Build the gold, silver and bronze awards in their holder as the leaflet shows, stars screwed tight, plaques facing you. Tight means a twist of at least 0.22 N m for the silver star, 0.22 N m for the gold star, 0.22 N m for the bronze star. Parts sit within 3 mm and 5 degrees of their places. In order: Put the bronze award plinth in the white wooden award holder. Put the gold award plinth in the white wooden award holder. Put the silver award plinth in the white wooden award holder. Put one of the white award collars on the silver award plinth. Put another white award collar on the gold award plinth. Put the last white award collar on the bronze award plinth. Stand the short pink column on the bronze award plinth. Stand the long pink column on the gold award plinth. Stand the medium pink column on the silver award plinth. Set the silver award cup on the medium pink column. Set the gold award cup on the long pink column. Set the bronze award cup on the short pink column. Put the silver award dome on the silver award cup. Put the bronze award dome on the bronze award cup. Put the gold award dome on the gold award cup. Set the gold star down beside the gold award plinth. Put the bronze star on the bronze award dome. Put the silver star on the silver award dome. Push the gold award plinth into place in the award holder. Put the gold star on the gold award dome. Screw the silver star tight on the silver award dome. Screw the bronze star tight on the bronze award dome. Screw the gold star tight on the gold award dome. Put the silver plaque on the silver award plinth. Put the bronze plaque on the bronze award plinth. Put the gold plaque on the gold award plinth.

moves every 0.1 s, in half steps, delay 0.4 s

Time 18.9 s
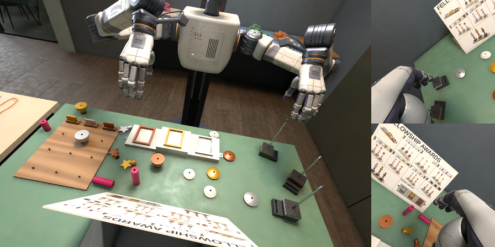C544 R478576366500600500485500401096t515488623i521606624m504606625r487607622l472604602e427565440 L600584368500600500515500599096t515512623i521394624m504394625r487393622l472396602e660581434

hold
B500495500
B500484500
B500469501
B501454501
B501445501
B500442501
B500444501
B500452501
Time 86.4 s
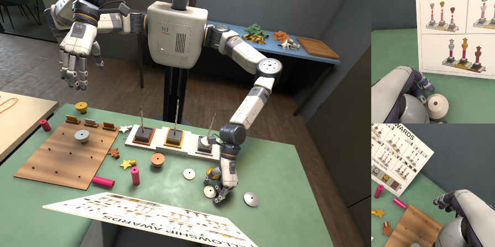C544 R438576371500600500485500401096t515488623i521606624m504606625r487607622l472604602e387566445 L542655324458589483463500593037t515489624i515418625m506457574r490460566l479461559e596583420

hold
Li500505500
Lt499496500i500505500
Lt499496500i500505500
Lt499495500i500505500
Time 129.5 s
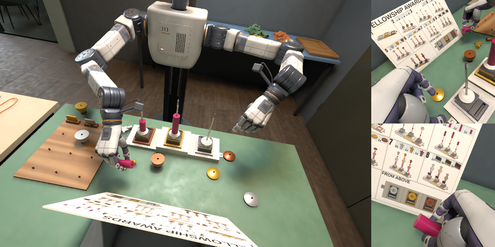C544 R466632334535592484473494404010t515528624i515563625m507544565r490541558l478541552e410600434 L562609366472594520553498585023t515479624i515426625m506456574r490460566l479461559e626571449

R584430536485508464500
R584430536485508464500
R585430538484510463500
R584430536483510464500
R587430536483510464500e555526495
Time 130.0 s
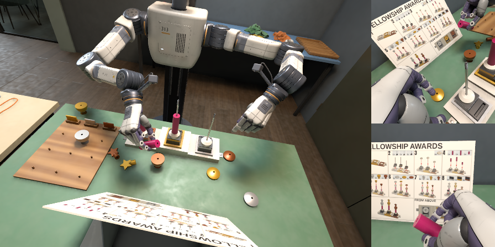C544 R487615343559575469463490407011t515528624i515563625m507545563r490543556l478542551e409605436 L562609366472594520553498585023t515479624i515426625m506456574r490460566l479461559e626571449

R587430536483508464500
R585432535483508464500
R585432535484508463500
R585434535484510463500e584518498
R584436536484510463500e570496492
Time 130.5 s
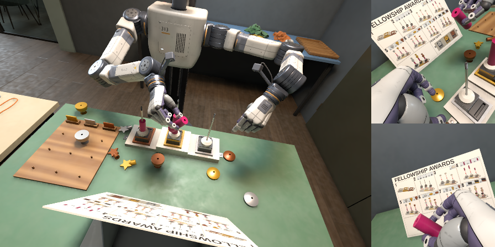C544 R508596351574549455453491412011t515528624i515563625m507545563r490543555l478542551e420612436 L561609366472594520553498585023t515479624i515426625m506456574r490460566l479461559e626571449

R578456533483510464500e553488492
R567484527483510464500e540494495
R546532517485508467500e521512505
R527562511488508470500e505522511
R510568505491506479500e491518511
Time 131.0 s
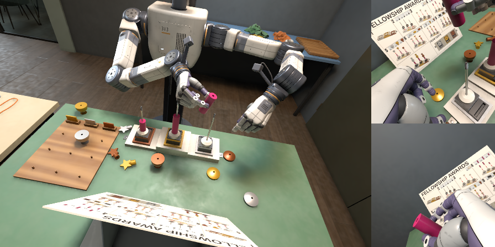C544 R529579359581519444444495417011t515528624i515563625m507545563r490543555l478542551e438616435 L562609366472594520553497585023t515479624i515426625m506456574r490460566l479461559e626571449

R503552503492502486500e487506504
R500528500496500493500e492500500
R500512500e496500498
hold
hold
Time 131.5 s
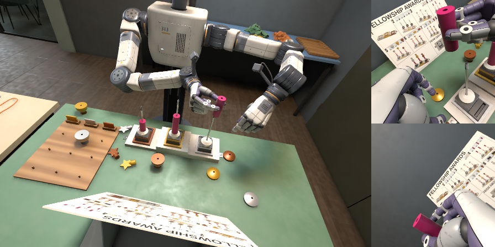C544 R537587362579493439438499421011t515528624i515563625m507545563r490543555l478542551e442618436 L561609366472594520553498585023t515479624i515426625m506456574r490460566l479461559e626571449

hold
R501500516501500501500e493490496
R503502533504500502500e488480490
R504502543504500502500e485474487
R505506540504500502500e490484493
R502506526
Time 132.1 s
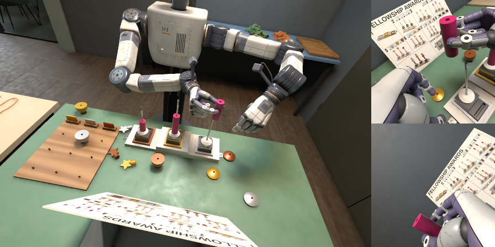C544 R537589362578491439438500421011t515528624i515563625m507545563r490543555l478542551e441618435 L562609366472594520553498585023t515479624i515426625m506456574r490460566l479461559e626571449

R503510511501500501500
R500512500
R501512499
R500512500
R500510500
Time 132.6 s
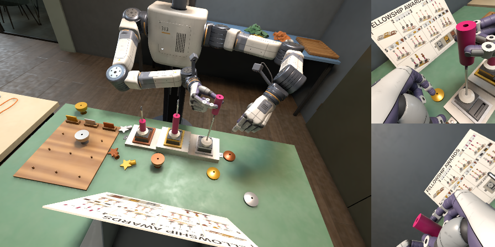C544 R538591370579493438438501421011t515528624i515563625m507545563r490543555l478542551e439614434 L561609366472594520553498585023t515479624i515426625m506456574r490460566l479461559e626571449

R500506500
hold
hold
R500516500
R500534500e501528516
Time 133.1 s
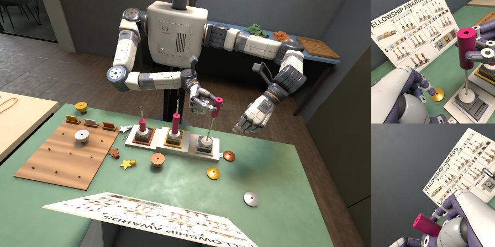C544 R538593370579494438438501421011t515528624i515563625m507545563r490543555l478542551e439616435 L562609366472594520553498585023t515479624i515426625m506456574r490460566l479461559e626571449

R500558500e503550530
R500574500
R500584500e506558541
R500588500e508564550
R500588500e517572561
R500582500e522572567
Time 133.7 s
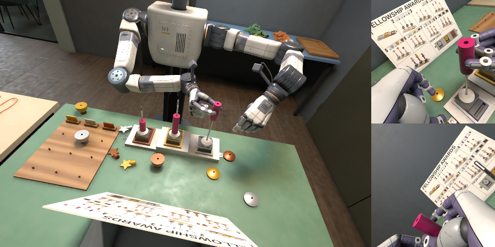C544 R538599370579494438438501421011t515528624i515563625m507545563r490543555l478542551e439621437 L562609366472594520553498585023t515479624i515426625m506456574r490460566l479461559e626571449

R499568501e522560561
R499552501e520544550
R499532501e516526534
R500522500e512518524
R500510500
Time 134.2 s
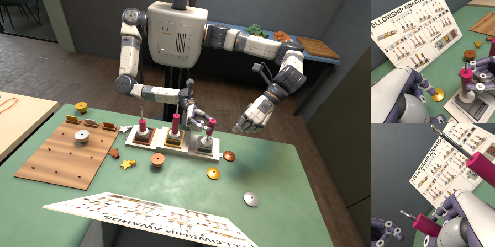C544 R538619370579494438438501421011t515528624i515563625m507545563r490543555l478542551e442636450 L562609366472594520553498585023t515479624i515426625m506456574r490460566l479461559e626571449

hold
hold
Rt502509498i501493498
Rt500503499i500498499
Rt500499500i500501500
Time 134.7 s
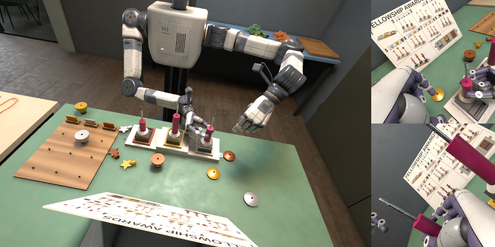C544 R538628370579494438438501421011t515528624i515563625m507545563r490543555l478542551e446643458 L562609366472594520553498585023t515479624i515426625m506456574r490460566l479461559e626571449

Rt500497500i500503500
Rt500495500i500505500
Rt500492500i500509500m500499505r500498504l500498504
Rt500495500i500507500m500498507l500499503
Rt500498500m500498507r500498507l501498506
R499500501m500500506r500500504l501500503 L497500500t500507500i500494500
R486498511m500501504r500500502l500500503 L483502491t500515500i500485500
R473492520t500494500i500507500m500501503r500500502l500500502 L465506481500498500500t500514500
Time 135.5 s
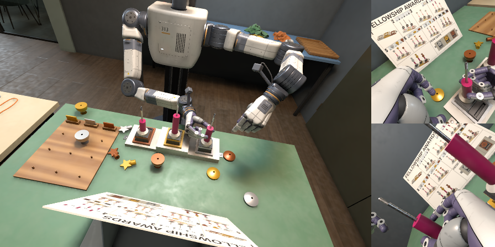C544 R538628370579494438438501421019t515522624i515569625m507544564r490543556l478541551e446643458 L561609366472594520553498585023t515479624i515426625m506456574r490460566l479461559e626571449

R465460527504502504500t500485500i500515500 L440510466501494501500i500492500
R464426526507502507500r500500502 L419512455501492501500
R468396525510502510500t500491500i500508500r500500502l500500501e475478471 L405514446500492503500
R471390522512502513500e481466457 L400516443500492503500
R474384522514502515500r500499501e494456450 L397518440500492503500
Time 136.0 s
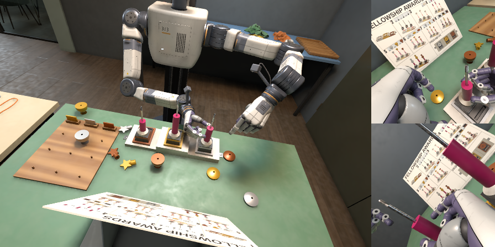C544 R536627372579494438438501421025t515519624i515575625m507543573r490541563l478540557e443644459 L559610365472594520553498585041t515491624i515414625m506456574r490460566l479461559e625571447

R472384523514502515500r500499501e504452449 L396516442499492501500
R470384523514502515500l501499501e510448447 L395516445499492501500
R464390526514502515500e500432436 L395516447499490501500
R445402530516504517500e481420433 L394516452500490503500
R426422532519506520500e468424445 L389516456500490503500e409496451
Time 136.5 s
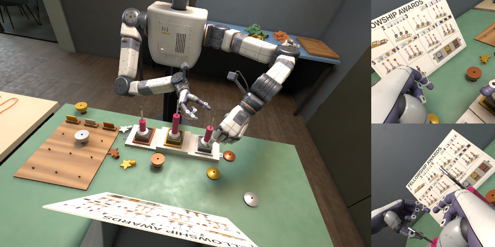C544 R528605378577506437436502423046t515505624i515588625m507543574r490541566l478540559e438639453 L537613352469593519547498588046t515495624i515412625m506456574r490460566l479461559e612571431

R406458531522506520500e457452472 L386516464498490504500e409498456
R396490532522504520500e441474493 L385516474498490504500e409498462
R392522531521504522500e405474502 L384518483500490503500e410502469
R393538527519504520500e381462508 L381520491500490503500e409500473
R393548524519506518500e383470522 L383520501499490501500
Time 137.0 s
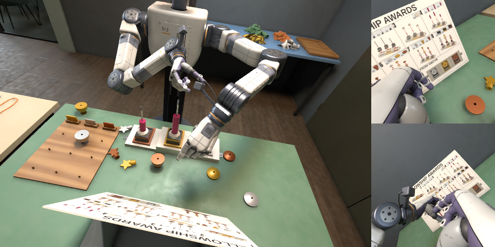C544 R516581385573525436434504425046t515505624i515588625m507543574r490540566l479539560e436623439 L511617340466593517541498591046t515495624i515412625m506456574r490460566l479461559e591571417

R396548524519504518500e400490537 L384518511499490501500
R399548527519504518500e412504547 L386516522500490503500
R400548525518504519500e416506554 L387516532500490503500
R399548524518504519500e416504560 L390516541500490503500
R397546525518504519500e415500567 L391516551500492503500
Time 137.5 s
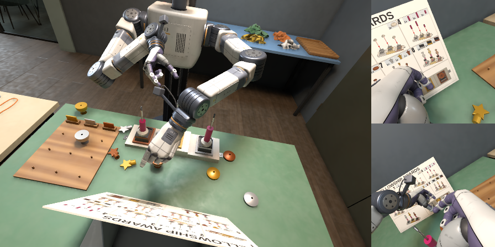C544 R491586392565547440430505428046t515505624i515588625m507543574r490540566l479539560e414616440 L483622336463592515534499594046t515495624i515412625m506456574r490460566l479461559e569570409

R397546525518504516500e419496574 L397516556500492503500
R400548525519504518500e418492580 L399516562500492503500
R399550524518504519500e421486585 L399516565500490503500
R399548524518504519500e425478590 L400518566500492503500e429512512
R399546524516504517500e429472594 L402516565500492503500e432538512
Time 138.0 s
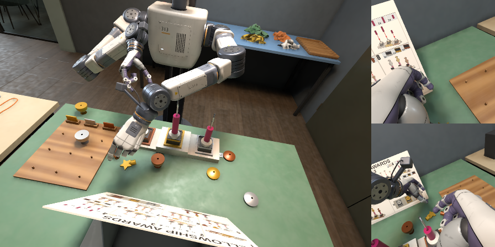C544 R466598399555564446427505431046t515505624i515588625m507543574r490540566l479539560e393617454 L455626344460591512526499597046t515495624i515412625m506456574r490460566l479461559e550569408

R397546525519504518500 L402516565500492503500
R399548527519504518500 L405514562500492503500
R400548525516504517500 L415512556500492503500
R399548524516504517500 L439518541e457580521
R399548524518504519500 L465520522e478584515
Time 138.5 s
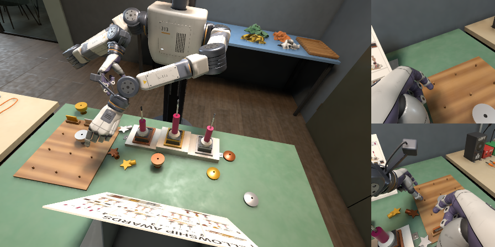C544 R441610405543579455425504434046t515505624i515588625m507543574r490540566l479539560e374613475 L431630359457590509520500598046t515495624i515412625m506456574r490460566l479461559e533570410

R399548524518504519500 L490518504
R400548523518504519500
R405546524516504517500
R414542523514504515500 L501500501500498500500
R440538515510504510500
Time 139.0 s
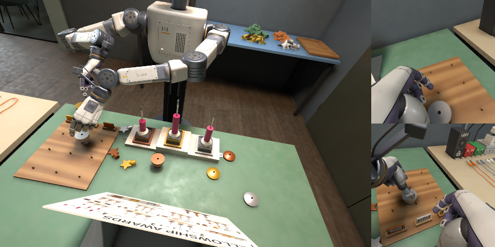C544 R416623412529590467422502437046t515505624i515588625m507543574r490540566l479539560e362601498 L413634371455589507515499599046t515495624i515412625m506456574r490460566l479461559e519584415

R466532508505502506500 L501502499
hold
R496506501501500501500
hold
hold
